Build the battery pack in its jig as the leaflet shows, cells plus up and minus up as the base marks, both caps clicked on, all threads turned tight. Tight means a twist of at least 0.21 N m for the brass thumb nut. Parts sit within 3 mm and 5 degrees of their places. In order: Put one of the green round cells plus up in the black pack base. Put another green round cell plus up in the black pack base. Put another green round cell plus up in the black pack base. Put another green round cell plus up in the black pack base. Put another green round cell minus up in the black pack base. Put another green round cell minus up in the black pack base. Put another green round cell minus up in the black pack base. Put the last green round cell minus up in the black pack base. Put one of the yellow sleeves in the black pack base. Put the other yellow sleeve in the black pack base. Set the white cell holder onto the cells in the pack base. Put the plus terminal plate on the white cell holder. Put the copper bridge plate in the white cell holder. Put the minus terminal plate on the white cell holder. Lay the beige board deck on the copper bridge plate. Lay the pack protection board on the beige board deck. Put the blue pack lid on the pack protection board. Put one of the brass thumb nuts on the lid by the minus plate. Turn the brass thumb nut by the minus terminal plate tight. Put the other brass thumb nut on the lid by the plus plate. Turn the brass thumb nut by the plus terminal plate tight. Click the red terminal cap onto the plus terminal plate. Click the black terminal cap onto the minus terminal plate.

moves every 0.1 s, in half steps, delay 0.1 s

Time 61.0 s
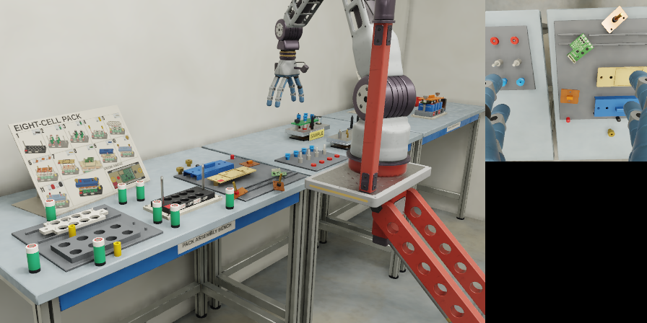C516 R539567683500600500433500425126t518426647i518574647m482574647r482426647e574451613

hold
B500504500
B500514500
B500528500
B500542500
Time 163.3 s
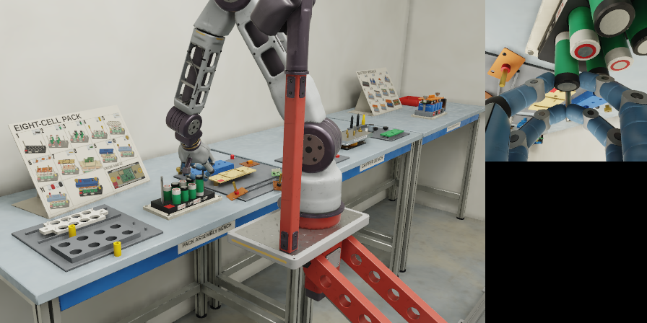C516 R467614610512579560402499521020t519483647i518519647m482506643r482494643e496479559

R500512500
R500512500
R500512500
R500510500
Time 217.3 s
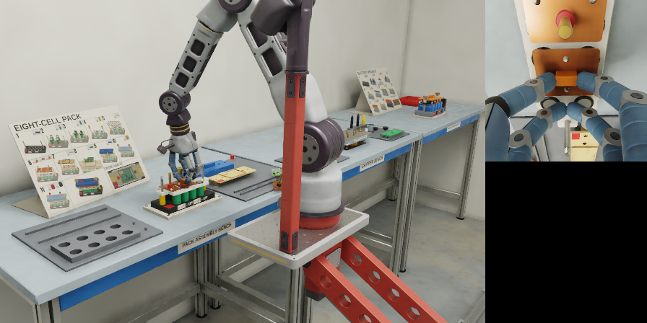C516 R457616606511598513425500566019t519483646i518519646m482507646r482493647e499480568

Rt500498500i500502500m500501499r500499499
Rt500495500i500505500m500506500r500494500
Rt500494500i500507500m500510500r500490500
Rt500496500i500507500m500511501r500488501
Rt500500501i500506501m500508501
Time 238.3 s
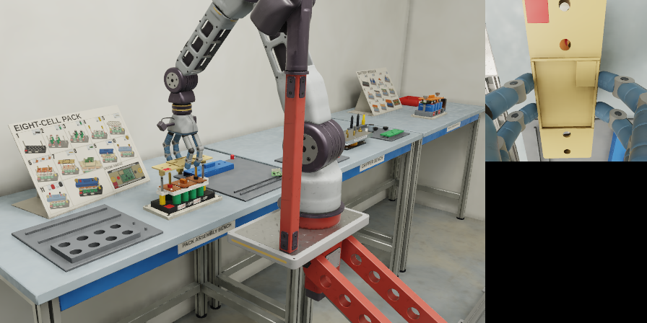C516 R455601599500600500424500565060t518462647i518538647m482538646r482462646e512473562

R527490425
R520494441
R514496460
R507500482
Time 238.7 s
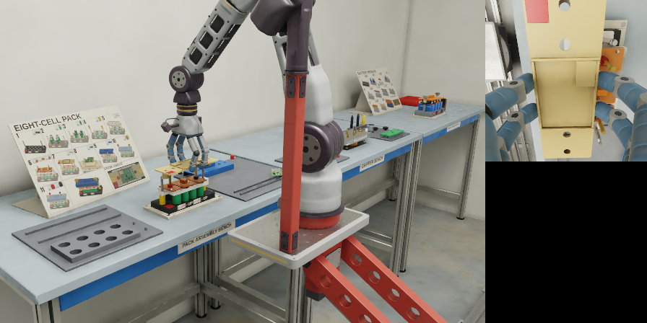C516 R460599585498600501424498565060t518462647i518538647m482538646r482462646e519469554

hold
hold
hold
R491500523
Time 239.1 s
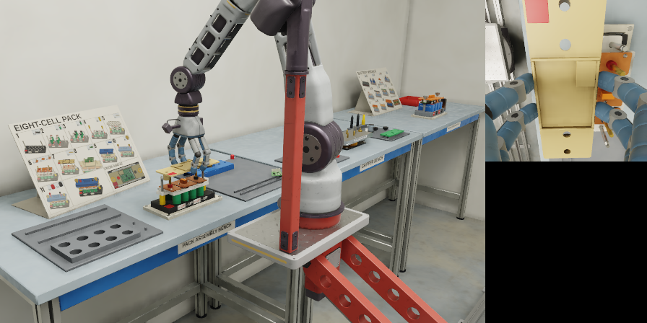C516 R461599582499600501424498565060t518462647i518538647m482538646r482462646e521469553

R480500548499502499500
R472502576
R469502588
R474508573499500499500
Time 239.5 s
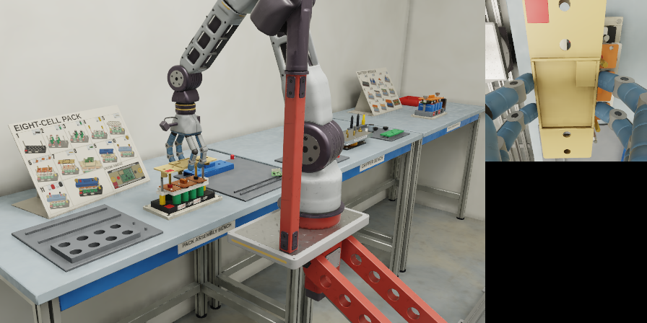C516 R457599591499600500425500566060t518462647i518538647m482538646r482462646e516471557

R482512547
R491510523
hold
hold
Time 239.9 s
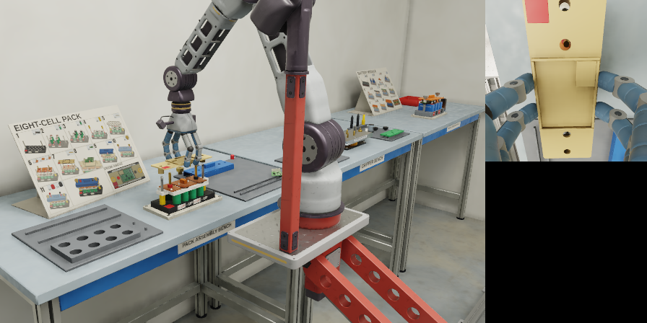C516 R453601602500600499425501566060t518462647i518538647m482538646r482462646e510474564

hold
R501502499
R500506497501500501500
R499510499
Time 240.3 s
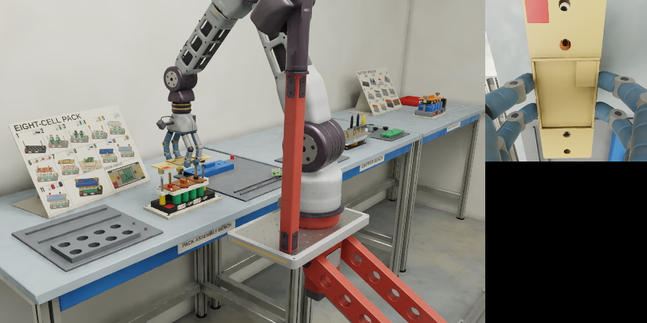C516 R454602602500600499425500566060t518462647i518538647m482538646r482462646e510474564

R499512499
R500512500
R501512499
R500512500
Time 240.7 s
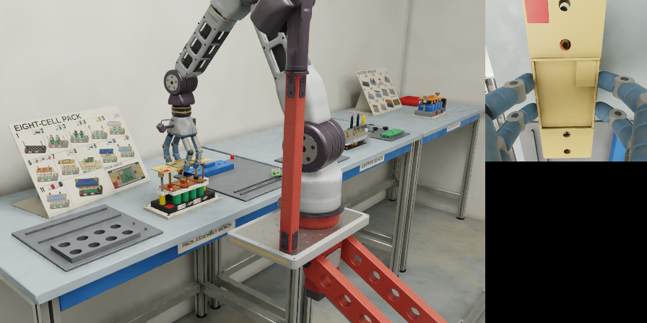C516 R453604602499600500425500566060t518462647i518538647m482538646r482462646e509475565

R500512500
R500512500
R500512500
R500512500
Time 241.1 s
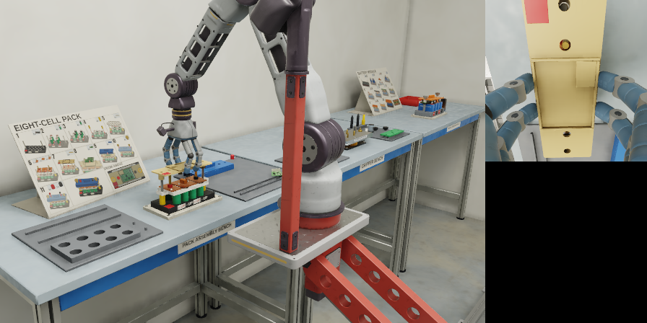C516 R453606602499600500425500566060t518462647i518538647m482538646r482462646e508475566

R500514500
R500512500
R500512500
R500512500
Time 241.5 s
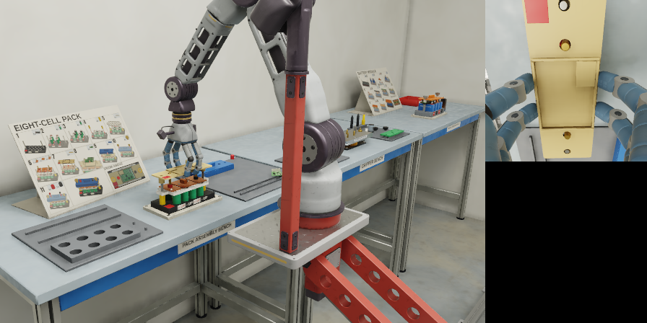C516 R453609602499600500425500566060t518462647i518538647m482538646r482462646e506476567

R500512500
R500510500
R500510500
R500512500
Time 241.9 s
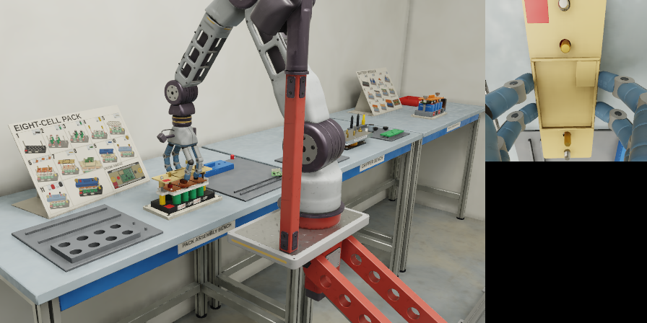C516 R453611602499600500425500566060t518462647i518538647m482538646r482462646e505477568

R500512500
R500512500
R500512500
R500510500
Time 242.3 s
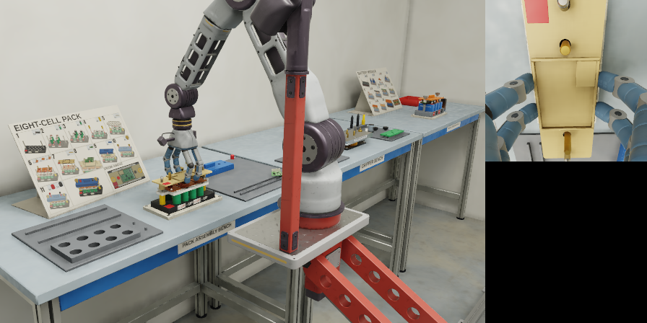C516 R454614602499600500425500566060t518462647i518538647m482538646r482462646e503478569

hold
hold
R500502500t500519495i500472493m500472493r500528493
Rt500509498i500487498m500487498r500513498
Rt500499500i500500501m500500501r500500501
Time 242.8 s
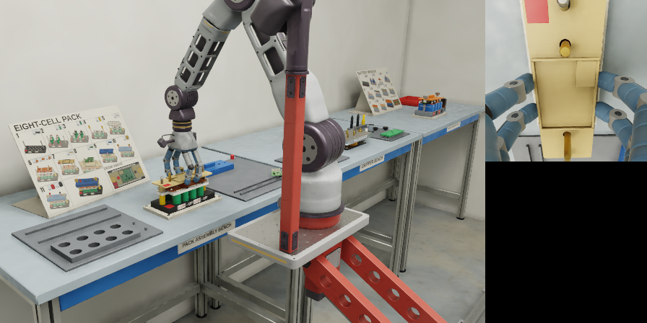C516 R453615602499600500425500566060t518462646i518538647m482538646r482462646e503479569

Ri500501500m500501500r500499500
hold
Rt500499500i500500499m500500499r500500499
Rt500499500i500501500m500501500r500499500
Rt500495500i500505500m500505500r500495500
Rt500494500i500506500m500507500r500493500
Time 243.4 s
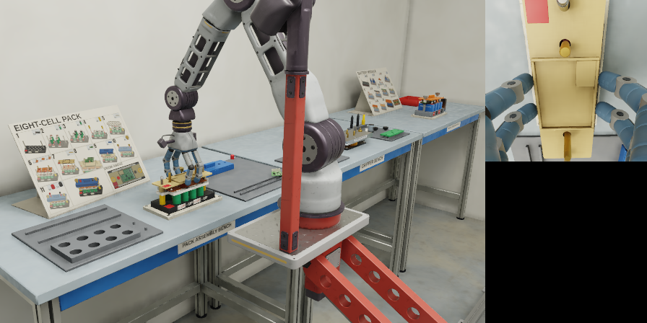C516 R453615602499600500425500566065t518459647i518541647m482540646r482459646e503479569

Rt500496500i500504500m500505500r500495500
R500496500m500502500r500498500
R500476500
R504456504500504500500
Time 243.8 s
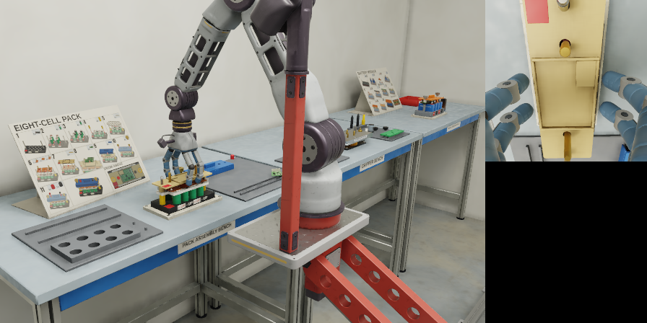C516 R453615602499600500425500566075t518455647i518545647m482546646r482454647e503479569

R517452517499514499500
R530464533497528497500
R548482551496546496500
R565498565494560494500t500502500i500498500m500498500r500502500
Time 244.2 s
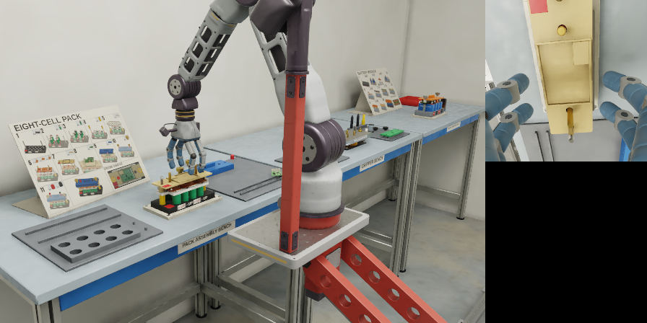C516 R457607606500600499432501573075t518455647i518545647m482546646r482454647e509475568

R572510572494566494500t500505500i500495500m500495500r500505500
R572512575494566494500t500509500i500492500m500491500r500509500
R572512575496566493500t500511500i500489500m500489500r500511500
R572512575494566492500t500511500i500488500m500488500r500512500
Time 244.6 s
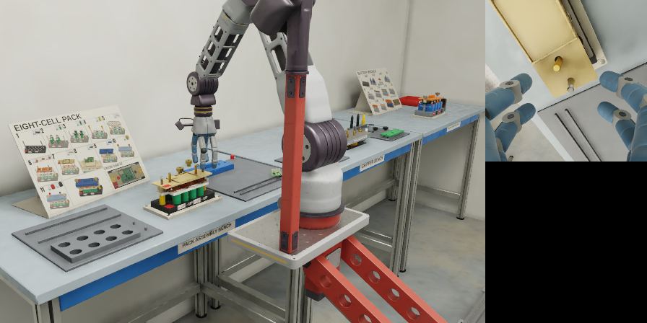C516 R471607620501600494471506595066t518459647i518541647m482542647r482458647e514476575

R573512574496566490500t500510500i500489500m500489500r500512500
R572512575496566487500t500506499i500492499m500492499r500508499
R572510575496566487500t500501500i500499500m500499500r500501500
R572512575496566487500t500501500i500498500m500499500r500501500
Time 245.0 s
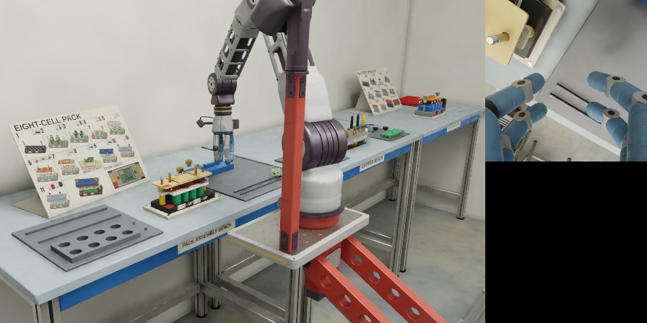C516 R487610635504599488519511598041t518472646i518529647m482529646r482471646e518480586

R573512574499566487500t500505499i500493499m500493499r500507499
R571512574499566484500t500512497i500482495m500483495r500518495
R572512575499566484500t500500501i500499500m500499500r500501500
R572512575499564484500t500496501i500505501
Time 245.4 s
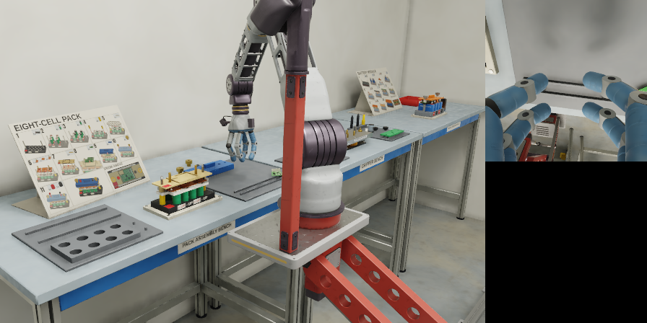C516 R502612650506598483563510577029t518477645i518522645m482523645r482478645e523485598

R572512575497564483500
R572512575499564482500
R572512575500564480500
R569512569500562480500
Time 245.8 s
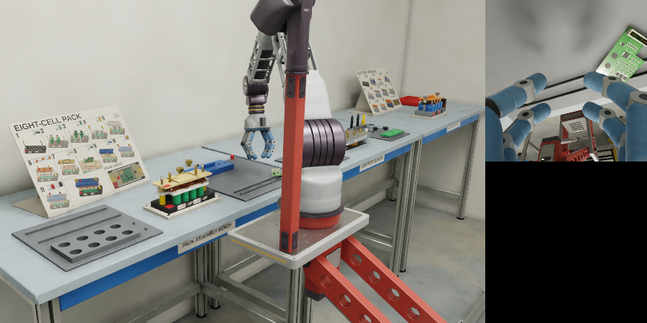C516 R517615666508597478592502540037t518473646i518526646m482526646r482474646e529493610

R556518560500552483500
R545522545501540487500
R527530527501524493500
R513536513500510497500
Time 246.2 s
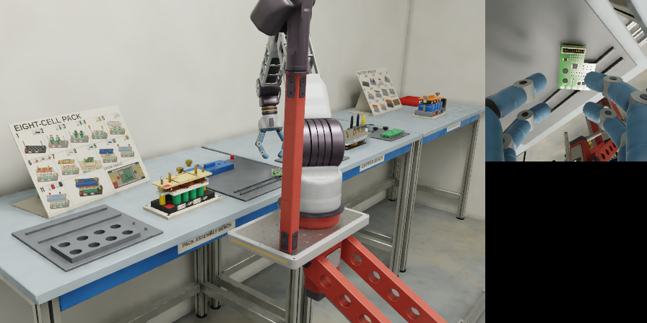C516 R530618678509596474600491502038t518473646i518527646m482526646r482474646e534501619

R503526506
R501510501
hold
hold
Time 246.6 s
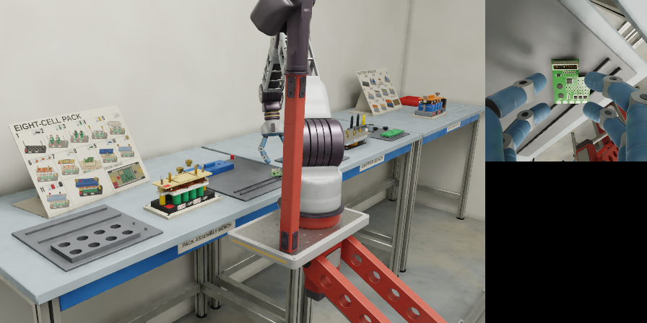C516 R532623680509596473599490498038t518473646i518527646m482526646r482474646e535505623

R500518497
R501534496497502500500
R501540496
R503532497
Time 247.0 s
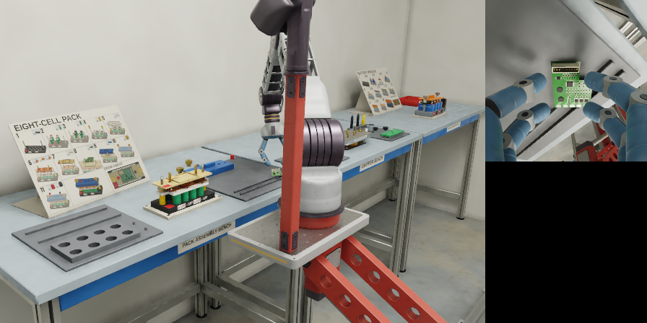C516 R532626679509596473599490498038t518473646i518527646m482526646r482474646e535507624

R500520497
hold
R500500500
Rt500501500i500499500m500499500r500501500
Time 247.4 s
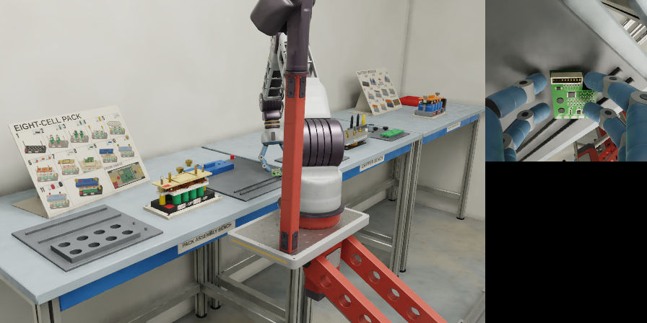C516 R532631679509596472599490497038t518473646i518527646m482526646r482474646e535509626

R500500500t500504500i500496500m500496500r500504500
hold
Rt500504500i500496500m500496500r500504500
Rt500504500i500496500m500496500r500504500
Rt500504500i500496500m500496500r500504500
Rt500499500i500501500m500496500r500504500
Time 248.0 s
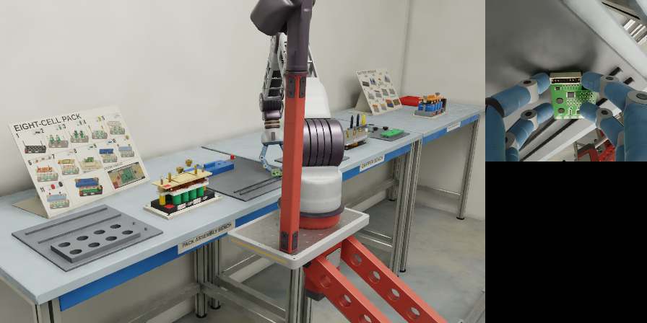C516 R532631679509596472599490497030t518477646i518523646m482522646r482478646e535509626

Ri500501500m500496500r500504500
Rm500496501r500504501
Rm500496500r500504500
Rm500496500r500505500
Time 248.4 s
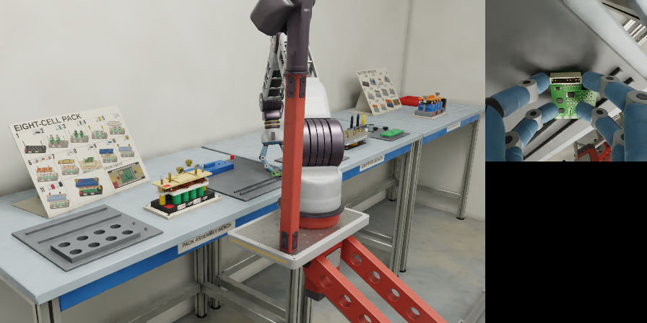C516 R532631679509596472599490497032t518476646i518524647m482517647r482483647e535509626

Rm500495500r500505500
Rm500495500r500505500
Rm500495500r500505500
Rm500495500r500505500
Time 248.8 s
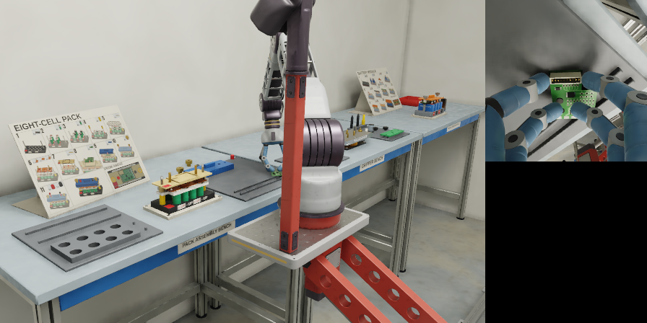C516 R532631679509596472599490497032t518476646i518524647m482512647r482489647e535509626

Rm500495500r500505500
Rm500495500r500505500
Rt500504500i500494499m500495498r500505498
Rt500511497i500483495m500486493r500514493
Rt500502500i500499500m500497500r500503500
Rt500505498i500492497m500491496r500509496
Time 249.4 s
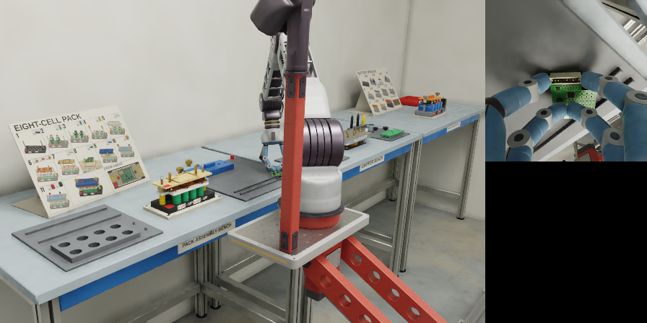C516 R532631679509596472599490497028t518478647i518522647m482506646r482494646e535509626

Rt500512496i500482494m500482491r500519491
Rt500518493i500473489m500473484r500527484
Rm500474485
Rt500519493
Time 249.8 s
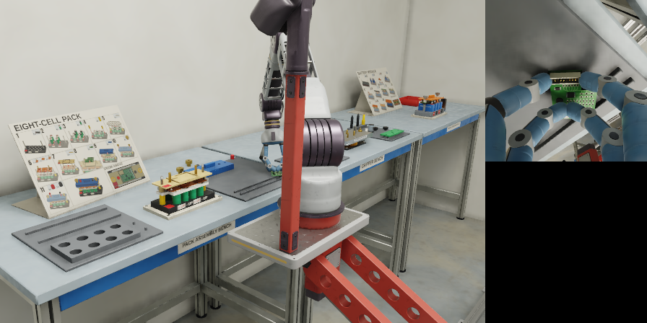C516 R532631679509596472599490497026t518478646i518521646m482506646r482495646e535509626

Rm500474485
hold
R500496500
R499480499501498501500
R494460492501494501500
R480454472501482504500
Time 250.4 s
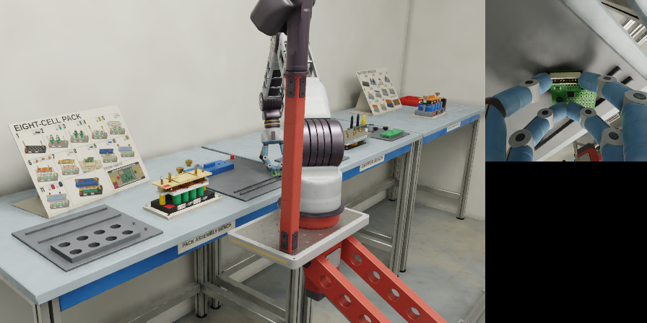C516 R532629679509596472599490498026t518479646i518521646m482505646r482495646e535508625

R463462452501468507500
R448470431503456511500
R439474416501448513500
R437476411501444513500
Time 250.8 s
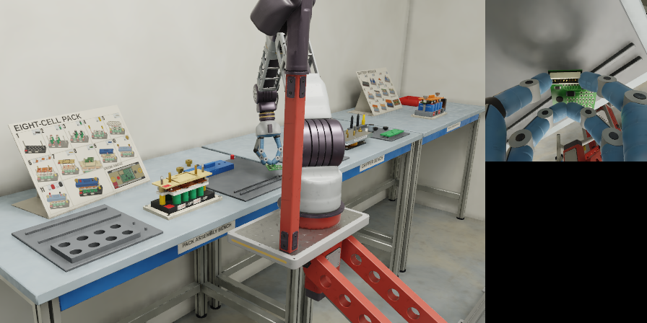C516 R525621670510597476598495518026t518479646i518521646m482505646r482495646e532498616

R435478412503442511500
R435478412503442511500
R437478414503444511500
R437478414503444508500
